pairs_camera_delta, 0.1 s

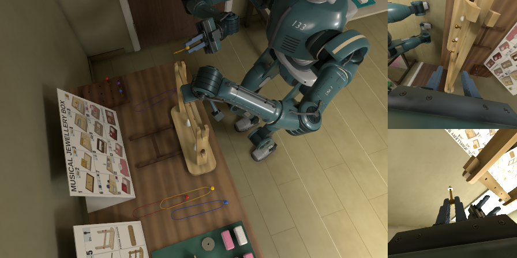R -19 -273 903, -74 53 -41, 35 83 44, 12. L 10 -106 858, -11 4 99, -96 27 -11, 45. Base. Camera 1097, -2 -44 -90

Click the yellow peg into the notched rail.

R: position x=+43 y=+32 z=-8 rotation rx=-1.0 ry=-3.8 rz=-0.9 grip=-12 | L: position x=+0 y=+0 z=+0
